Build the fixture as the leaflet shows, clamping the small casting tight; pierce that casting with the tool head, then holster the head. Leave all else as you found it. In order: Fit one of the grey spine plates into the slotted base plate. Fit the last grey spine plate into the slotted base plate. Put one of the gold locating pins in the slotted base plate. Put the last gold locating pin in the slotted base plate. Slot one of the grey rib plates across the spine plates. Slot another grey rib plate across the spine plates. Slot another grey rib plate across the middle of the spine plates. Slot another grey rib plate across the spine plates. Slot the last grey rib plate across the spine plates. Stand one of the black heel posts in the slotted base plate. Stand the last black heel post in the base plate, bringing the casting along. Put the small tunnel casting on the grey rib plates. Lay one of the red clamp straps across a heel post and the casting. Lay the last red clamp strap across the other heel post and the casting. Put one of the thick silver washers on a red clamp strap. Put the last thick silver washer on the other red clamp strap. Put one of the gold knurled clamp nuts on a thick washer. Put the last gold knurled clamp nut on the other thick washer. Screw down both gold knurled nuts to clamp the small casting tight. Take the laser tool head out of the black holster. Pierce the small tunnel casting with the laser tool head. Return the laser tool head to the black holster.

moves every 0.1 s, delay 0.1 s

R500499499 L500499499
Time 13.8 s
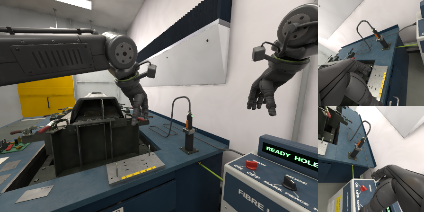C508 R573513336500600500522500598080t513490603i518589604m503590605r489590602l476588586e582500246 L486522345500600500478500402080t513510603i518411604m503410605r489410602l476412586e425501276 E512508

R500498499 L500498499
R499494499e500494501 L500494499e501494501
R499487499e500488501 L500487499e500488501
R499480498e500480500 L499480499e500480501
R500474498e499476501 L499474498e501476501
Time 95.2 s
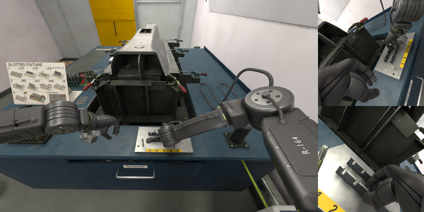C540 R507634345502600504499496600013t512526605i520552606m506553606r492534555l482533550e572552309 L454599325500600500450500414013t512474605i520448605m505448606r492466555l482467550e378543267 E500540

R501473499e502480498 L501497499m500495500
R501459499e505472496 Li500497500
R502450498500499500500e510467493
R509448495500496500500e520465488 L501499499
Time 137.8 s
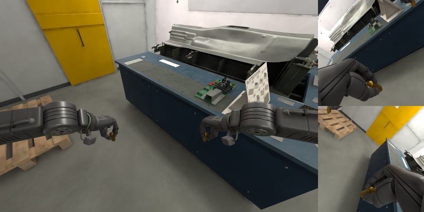C540 R547598323500600500451500587007t512529604i520548605m504550605r492536547l481535543e622541265 L454598325500600500449500414008t512472605i519452605m505451606r492464547l482465543e378543267 E500540

B489495506
B494497503
B497499501
B496498502
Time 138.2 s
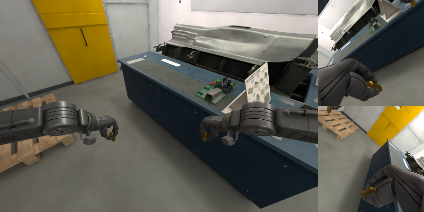C540 R547598323500600500451500587007t512529604i520548605m504550605r492536547l481535543e622541265 L454598325500600500449500414008t512472605i519452605m505451606r492464547l482465543e378543266 E500540

B491496505
B486494507
B481492509
B477489512
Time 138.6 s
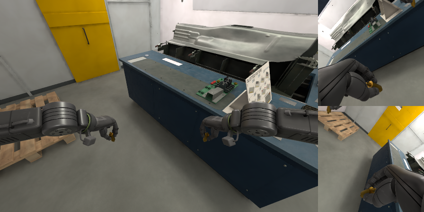C540 R547598323500600500451500587007t512529604i520548605m504550605r492536547l481535543e623541264 L454598324500600500449500414008t512472605i519452605m505451606r492464547l482465543e378543265 E500540

B472487514
B468485516
B464483519
B460480521
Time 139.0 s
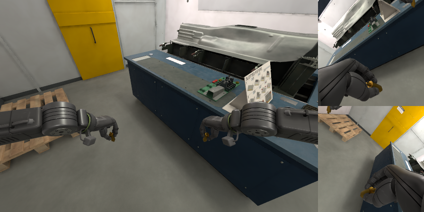C540 R547598323500600500451500587007t512529604i520548605m504550605r492536547l481535543e623541264 L454598324500600500449500414008t512472605i519452605m505451606r492464547l482465543e378543265 E500540

B455478523
B451477525
B449476526
B446474528
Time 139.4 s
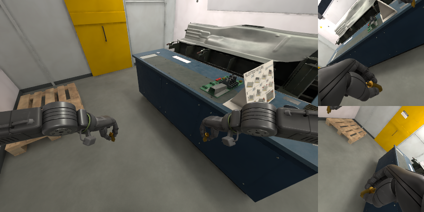C540 R547598323500600500451500587007t512529604i520548605m504550605r492536547l481535543e622541266 L454598324500600500449500414008t512472605i519452605m505451606r492464547l482465543e377543270 E500540

Lt501481493m500511494 B443472529
B440471531
B438470532
B436469533
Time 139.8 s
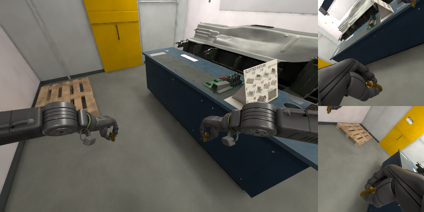C540 R547598323500600500451500587007t512529604i520548605m504550605r492536547l481535543e623541264 L454598324500600500449500414008t512472605i519452605m505451606r492464547l482465543e378543266 E500540

Ri499492497m500490495 B435468533
B434468534
B433467535
B433467535
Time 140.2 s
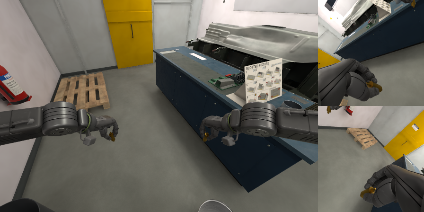C540 R547598323500600500451500587007t512529604i521547605m504550605r492536547l481535543e623541264 L454598324500600500449500414008t512472605i519452605m505451606r492464547l482465543e378543266 E500540

B433467535
B433467534
B433467534
B434468534
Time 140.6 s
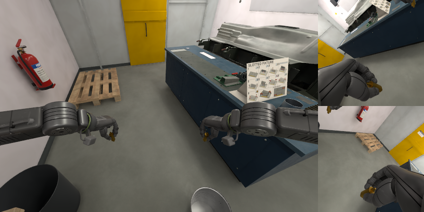C540 R547598323500600500451500587007t512529604i521547605m504550605r492536547l481535543e623541264 L454598324500600500449500414008t512472605i519452605m505451606r492464547l482465543e378543266 E500540

B435469533
B437470532
B439470531
B442471530
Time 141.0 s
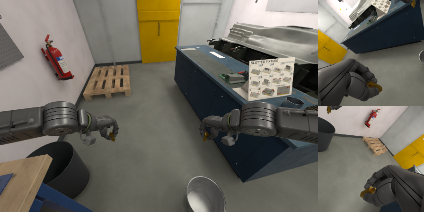C540 R547598323500600500451500587007t512529604i521547605m504550605r492536547l481535543e623541265 L454598324500600500449500414008t512472605i519452605m505451606r492464547l482465543e378543266 E500540

B444473529
B447475528
B450476526
B454478524
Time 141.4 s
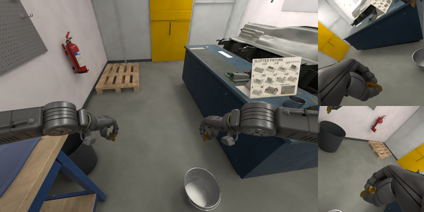C540 R547598323500600500451500587007t512529604i521547605m504550605r492536547l481535543e623541265 L454598324500600500449500414008t512472605i519452605m505451606r492464547l482465543e378544266 E500540

B458480522
B461482520
B465483517
B470486515
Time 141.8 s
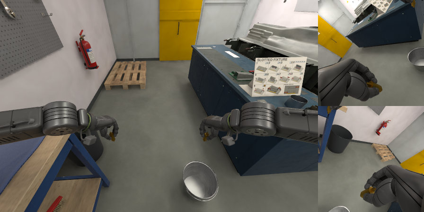C540 R547598323500600500451500587007t512529604i521547605m504550605r492536547l481535543e622541265 L454598324500600500449500414008t512472605i519452605m505451606r492464547l482465543e378543266 E500540

B475488513
B479490511
Rt502517493 B483492508
B488495506
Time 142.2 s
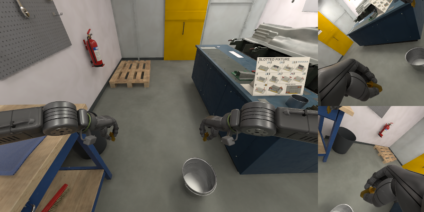C540 R547598323500600500451500587007t512529604i521547605m504550605r492536547l481535543e622541265 L454598325500600500449500414008t512472605i519452605m505451606r492464547l482465543e378543266 E500540

B494497503
hold
hold
hold
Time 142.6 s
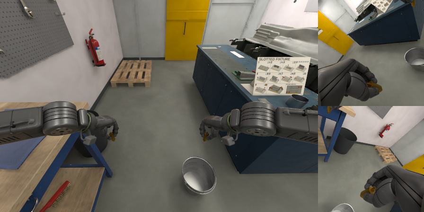C540 R547598323500600500451500587007t512529604i521547605m504550605r492536547l481535543e622541264 L454598324500600500449500414008t512472605i519452605m505451606r492464547l482465543e378543266 E500540

hold
hold
hold
hold
